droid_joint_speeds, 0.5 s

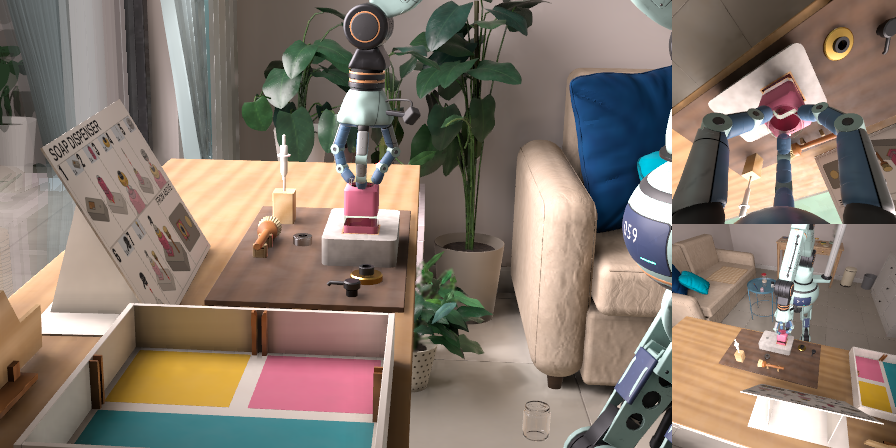R joints 20 35 96 5 41 -36, 490 -179 147, 2 1 -100, 98 22 2, 35, tips 0 -24 145, 22 14 146, -23 13 145. Torso joints 288. Base. Camera 874 1455 537, -19 -94 -27, -98 20 1

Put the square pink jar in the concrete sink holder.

[0.00, 0.00, 0.00, 0.00, 0.00, 0.00, 0.68, 0.000, -0.078, 0.038, 0.090, 0.054, 0.062, -0.090, 0.052, 0.060, 0.001, 0.000, 0.000, 0.000]
